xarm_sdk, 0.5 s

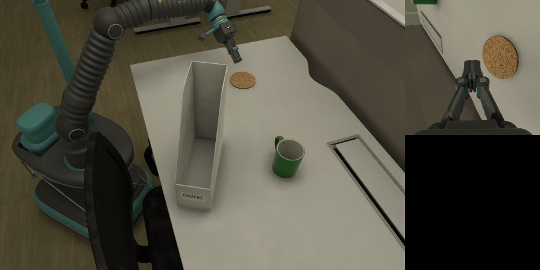R 534 438 792, 70 -42 -58, -53 23 -82, 0. Camera 878 -487 1508, -30 57 -76, 89 46 0
arm.set_servo_cartesian([534.3, 438.0, 792.4, -125.2, -3.3, -118.6])
arm.set_gripper_position(0)

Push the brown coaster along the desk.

arm.set_servo_cartesian([537.6, 453.6, 770.1, -124.8, 0.0, -119.1])
